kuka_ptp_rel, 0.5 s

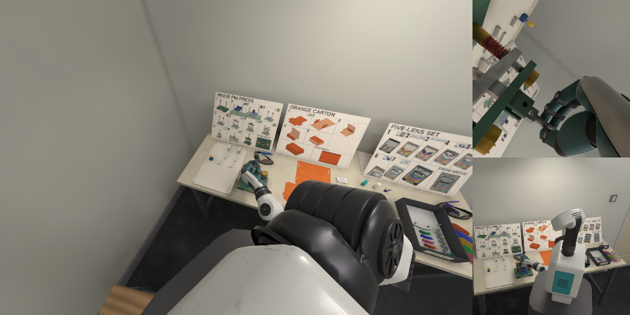R joints -39 30 103 -102 -39 41, 312 -404 181, 51 -86 4, 86 50 -6, 3, tips 14 37 124, 23 56 125, 6 55 125, -10 43 56, -22 42 51. Torso joints 454. Base. Head -41 51. Camera 46 -55 763, 47 -41 -78, -66 -75 0

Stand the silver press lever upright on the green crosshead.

PTP_REL {A1 0.55, A2 -0.57, A3 -1.20, A4 -1.68, A5 0.06, A6 1.97}
GRIP(0.0)
